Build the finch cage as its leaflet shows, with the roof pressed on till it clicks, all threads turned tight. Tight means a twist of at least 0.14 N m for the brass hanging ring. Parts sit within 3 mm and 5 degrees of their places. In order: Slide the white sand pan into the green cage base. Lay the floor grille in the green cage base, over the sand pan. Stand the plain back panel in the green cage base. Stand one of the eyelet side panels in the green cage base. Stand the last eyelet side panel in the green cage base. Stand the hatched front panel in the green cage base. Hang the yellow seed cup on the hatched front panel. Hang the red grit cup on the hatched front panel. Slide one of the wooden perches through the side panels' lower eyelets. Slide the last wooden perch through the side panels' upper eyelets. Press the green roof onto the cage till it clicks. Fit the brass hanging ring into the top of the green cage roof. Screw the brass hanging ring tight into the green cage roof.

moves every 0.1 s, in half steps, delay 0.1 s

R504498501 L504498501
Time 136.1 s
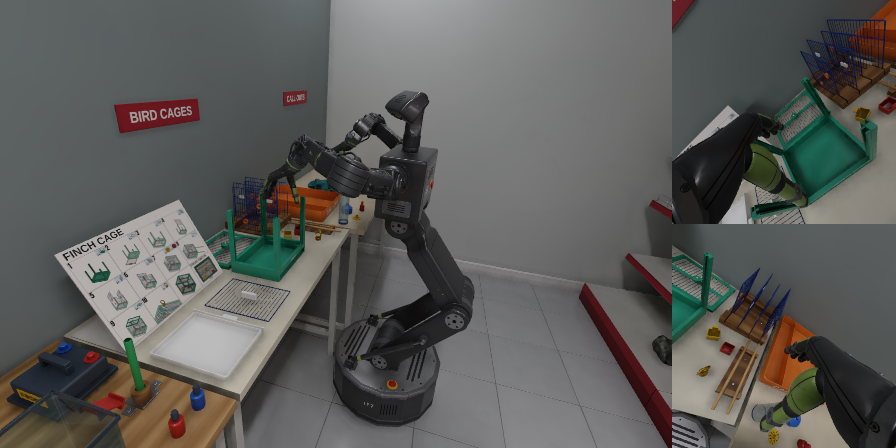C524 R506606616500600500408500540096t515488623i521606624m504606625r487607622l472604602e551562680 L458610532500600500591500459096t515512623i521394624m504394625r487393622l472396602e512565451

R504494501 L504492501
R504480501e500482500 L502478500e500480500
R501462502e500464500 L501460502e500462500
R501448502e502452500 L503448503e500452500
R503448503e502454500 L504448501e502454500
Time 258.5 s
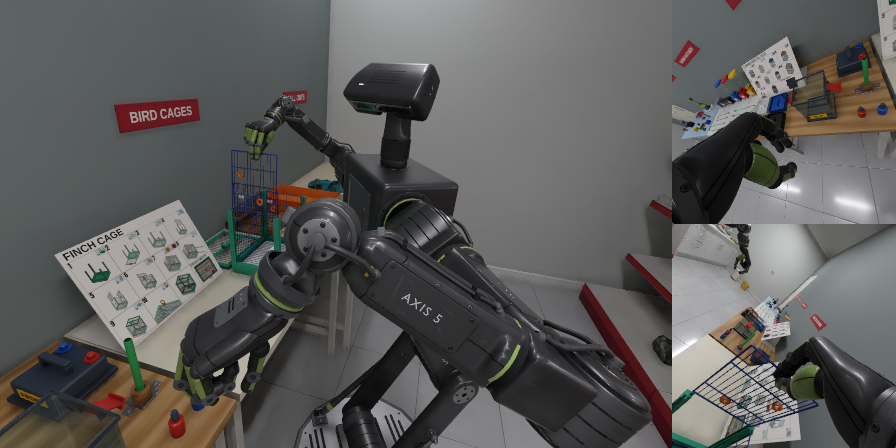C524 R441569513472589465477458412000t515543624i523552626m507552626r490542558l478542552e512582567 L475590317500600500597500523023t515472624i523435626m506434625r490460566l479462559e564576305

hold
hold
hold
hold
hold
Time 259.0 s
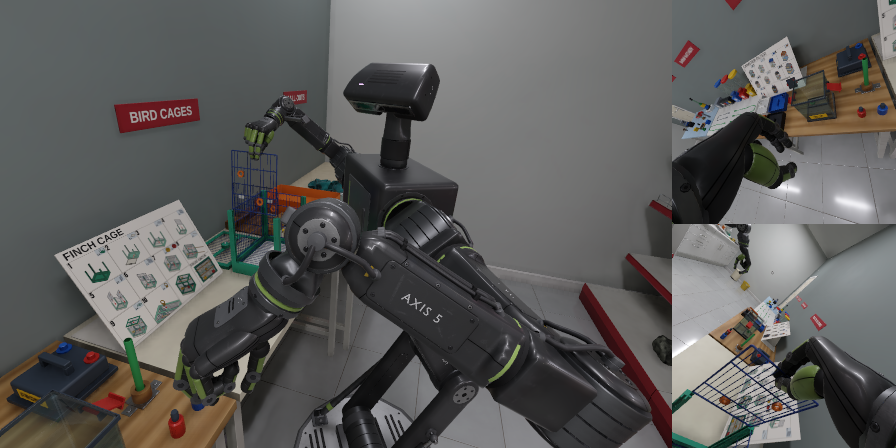C524 R441569513472589465477458412000t515543624i523552626m507552626r490542558l478542552e512582567 L475590317500600500597500523023t515472624i523435626m506434625r490460566l479462559e564576305

hold
R502498500501500502500
R502500499
R500500498
R500500498e496504499
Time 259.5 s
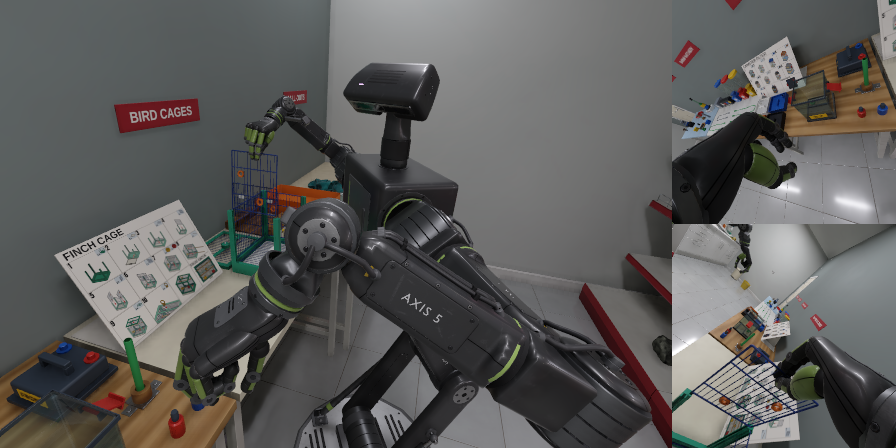C524 R441569513471589465478458412000t515543624i523552626m507552626r490542558l478542552e513583567 L475590317500600500597500523023t515472624i523435626m506434625r490460566l479462559e564576305

R500500498500498502500e496506499
R500502498e499508498
R500502498501498502500e500500500
R502500499501498502500e502498500
R502502499
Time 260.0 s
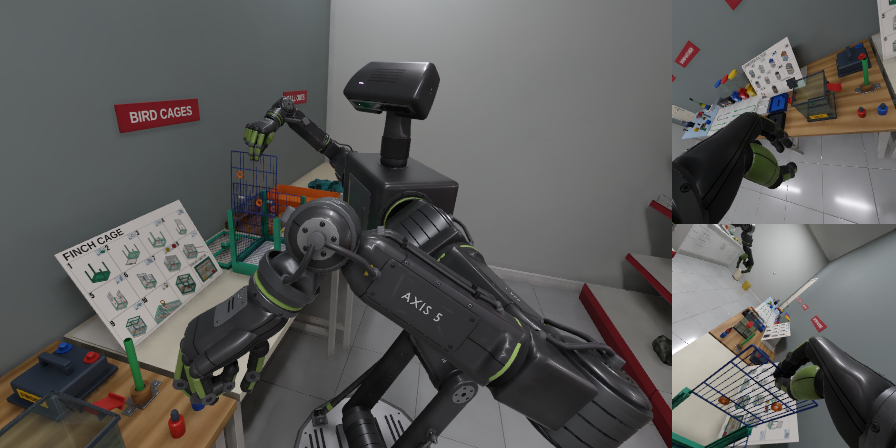C524 R441570512470589465480459411000t515543624i523552626m507552626r490542558l478542552e512584567 L475591317500600500597500523023t515472624i523435626m506434625r490460566l479462559e564577305

hold
R500504500
R500508500
R502510500
R502508500
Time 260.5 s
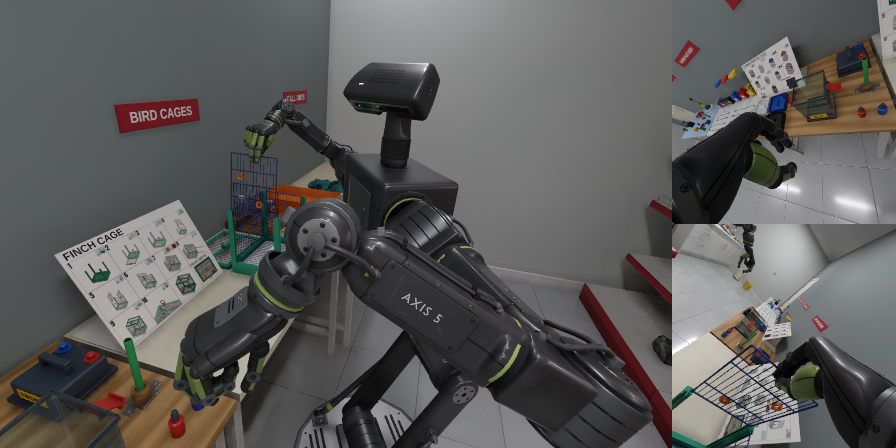C524 R441572512470589465480458411000t515543624i523552626m507552626r490542558l478542552e513584567 L475590317500600500597500523023t515472624i523435626m506434625r490460566l479462559e564576305

R500504498
R500500498
hold
hold
hold
R497504487506498499500
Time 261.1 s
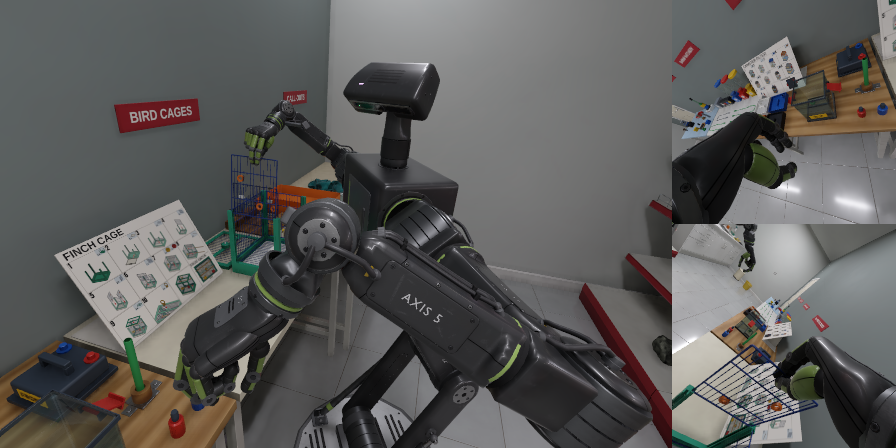C524 R441572512470589465480458411000t515543624i523552626m507552626r490542558l478542552e514584567 L475590317500600500597500523023t515472624i523435626m506434625r490460566l479462559e564576305

R494512474515498497500
R493526470517500496500
R493540476514502495500
R495564485509500498500
R499582494
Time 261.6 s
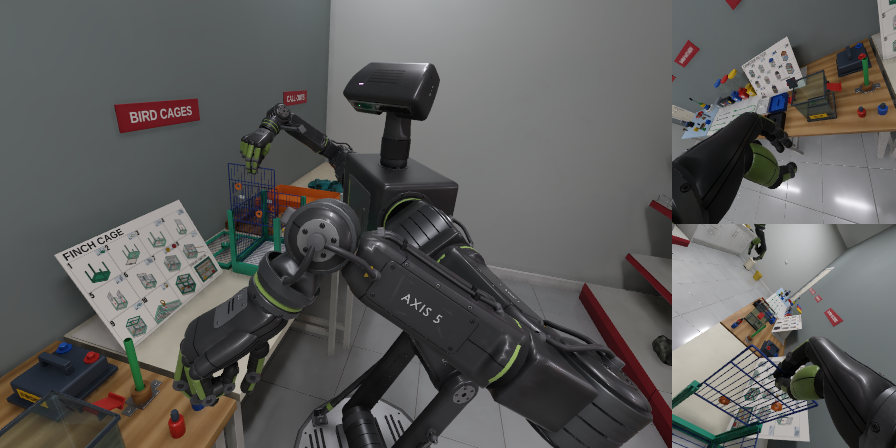C524 R439582506473593476479470407000t515543624i523552626m507552626r490542558l478542552e512582567 L475590316500600500597500523023t515472624i523435626m506434625r490460566l479462559e564576305

R502594500e538530497
R501598502500500500500e534530496
R502598500
R502598499
R502580499
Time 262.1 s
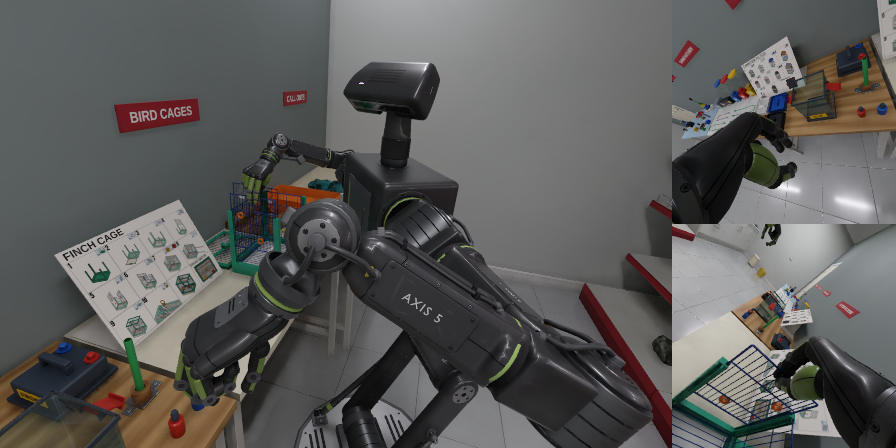C524 R439609506473593476479470407000t514543624i523552625m507552626r490542558l478542552e521588566 L475590317500600500597500523023t515472624i523435626m506434625r490460566l479462559e564576305

R502562500
R502542500
R502528500
R502514500
hold
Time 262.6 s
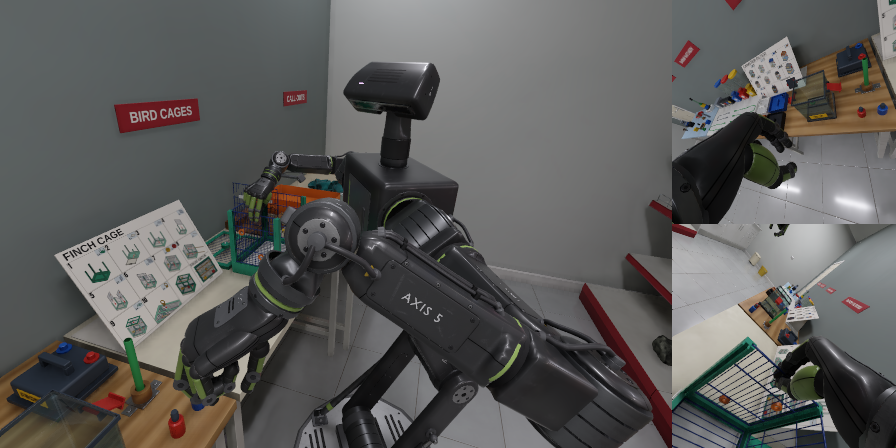C524 R439620506473593476479470407000t514543624i523552625m507552626r490542558l478542552e524588566 L475590317500600500597500523023t515472624i523435626m506434625r490460566l479462559e564576305

hold
Rt500503499i500499500m499497499
Rt501500500i500501500m500499500
Rt500498500i500502500m500502500
Rt500496500i500504500m500504500
Rt500490500i500509500m500510499r500500502l500500501
Rt501489500r500500503l500498503
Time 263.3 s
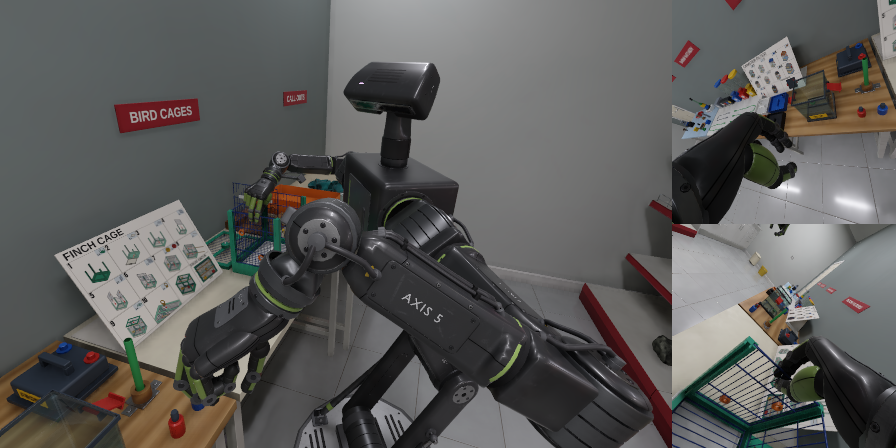C524 R439620506473593476479470407004t514538624i523557626m506557626r490542558l478542553e524588566 L475590317500600500597500523023t515472624i523435626m506434625r490460566l479462559e564576305

Rt501493500i500505500m500505499r500499504l500499503
Rr500500504l501498505
Rm500499500r500500502
Rr500500502
Rr500500502l500500502
hold
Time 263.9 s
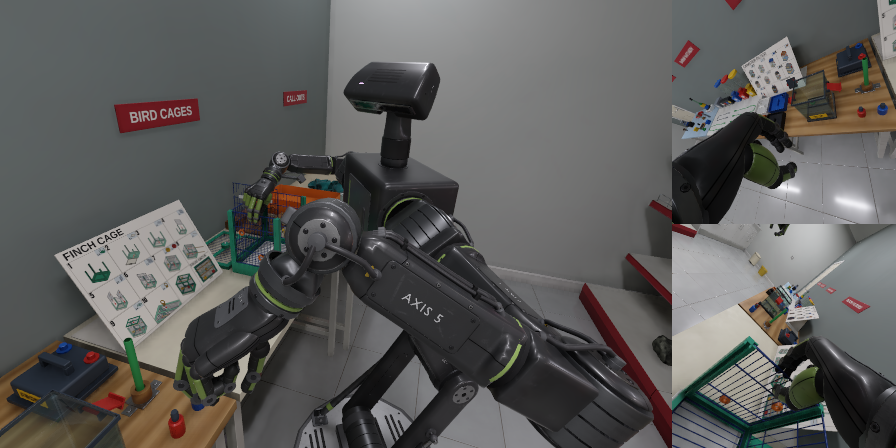C524 R439620506473593476479470407016t515531624i523562626m507562625r490542565l478539560e524588566 L475590317500600500597500523023t515472624i523435626m506434625r490460566l479462559e564576305

Rr500499501
Rr500499501
hold
R500484500r500499501
R500458500e492500500
R498442500e490504500
R498442500
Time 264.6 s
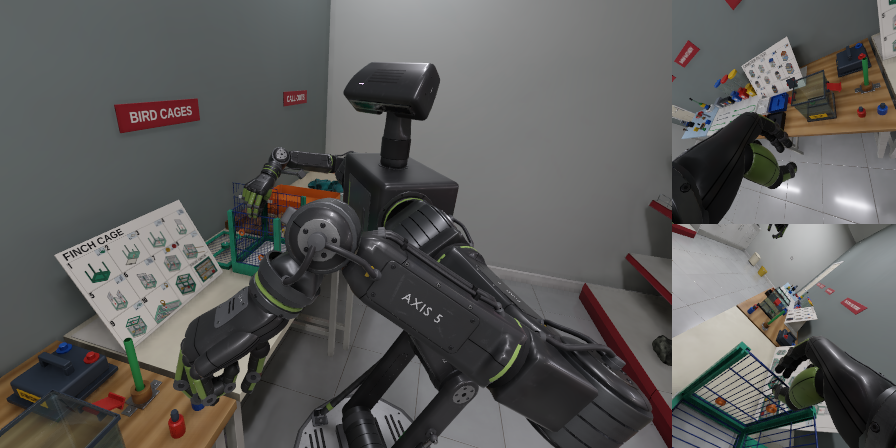C524 R439613506473593476479470407016t515531624i523562626m507562625r490540566l478539560e522589566 L475590317500600500597500523023t515472624i523435626m506434625r490460566l479462559e564576305

R500458500
R500482500
R500494500
hold
hold
B499498500
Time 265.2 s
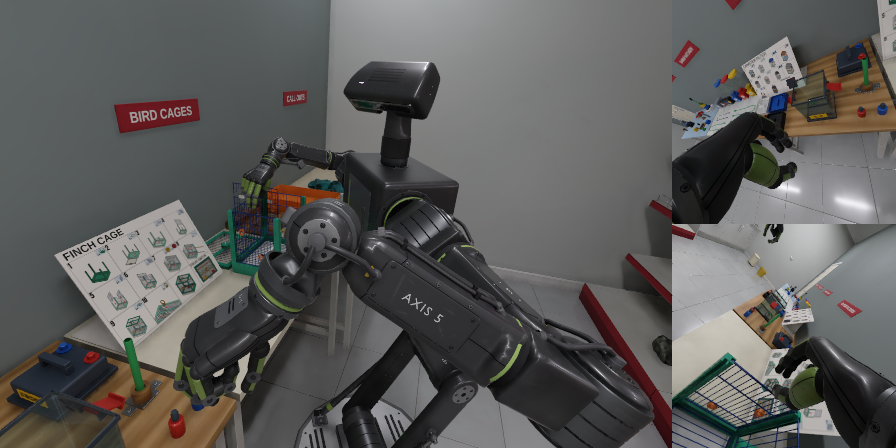C524 R439608506473593476479470407016t515531624i523562626m507562625r490540566l478539560e521588566 L475590317500600500597500523023t515472624i523435626m506434625r490460566l479462559e564576305

B496494500
B492487500
B487479500
B483471500
B479465500
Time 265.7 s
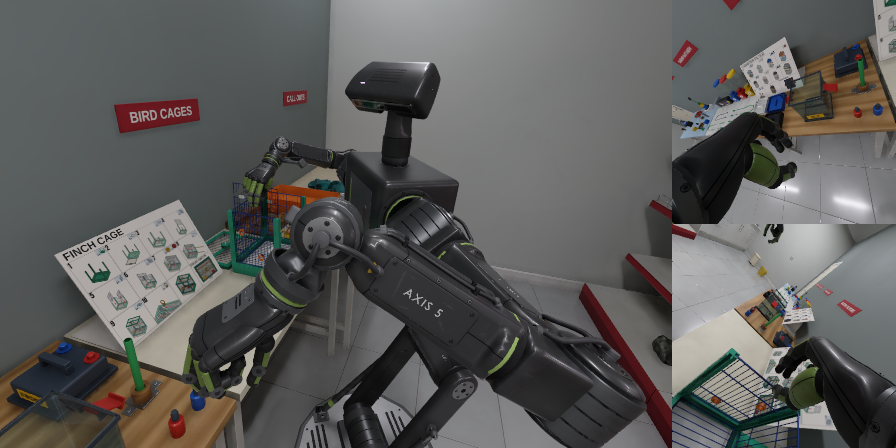C524 R441607513473594477479471407016t515531624i523562626m507562625r490540566l478539560e524588575 L477591323500600501597500523023t515472624i523435626m506434625r490460566l479462559e567576314

B476459500
B473454500
B470449500
B468446500
B466443500
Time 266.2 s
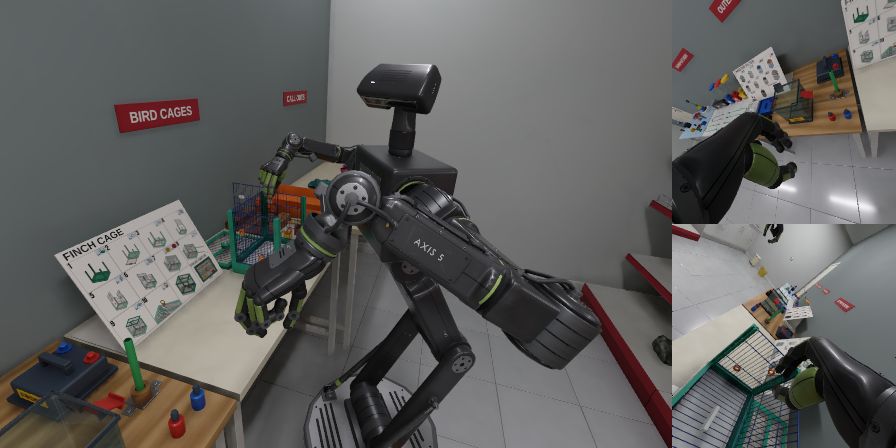C524 R449608540473593476479470407016t515531624i523562626m507562625r490540566l478539560e533588604 L485591350500600500597500523023t515472624i523435626m506434625r490460566l479462559e575576342

B465441500
B464439500
B464438500
B464439500
B464440500
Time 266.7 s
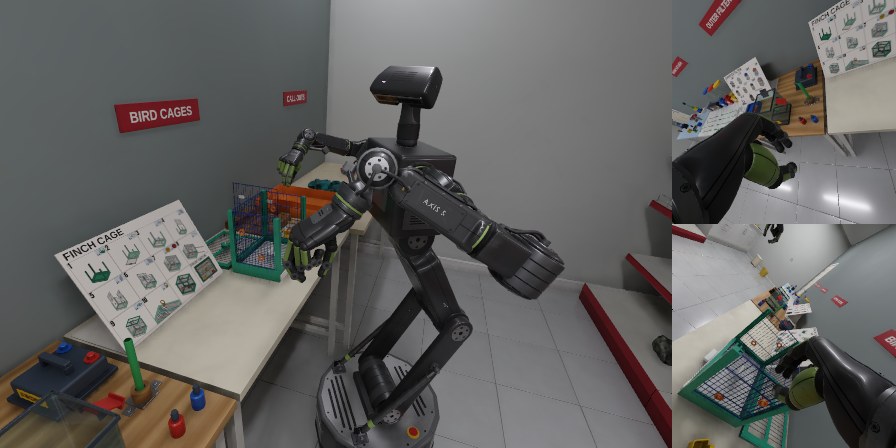C524 R460608576473593476479470407016t515531624i523562626m507562625r490540566l478539560e544588640 L496590387500600500597500523023t515472624i523435626m506434625r490460566l479462559e586576379

B465442500
B467445500
B470449500
B473454500
B476459500
